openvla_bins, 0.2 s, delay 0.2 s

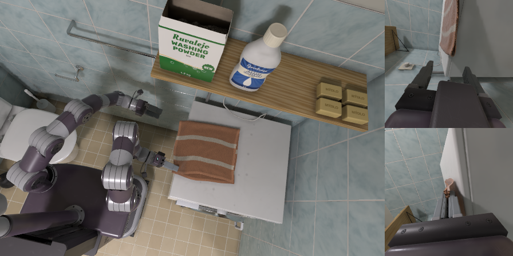R -85 206 1170, 89 42 18, -29 23 93, 8. L -183 -77 1247, 91 35 21, -30 23 92, 75. Camera 2062, 11 -31 -95

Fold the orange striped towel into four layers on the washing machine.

139 136 124 131 117 123 23 154 150 136 126 131 138 203
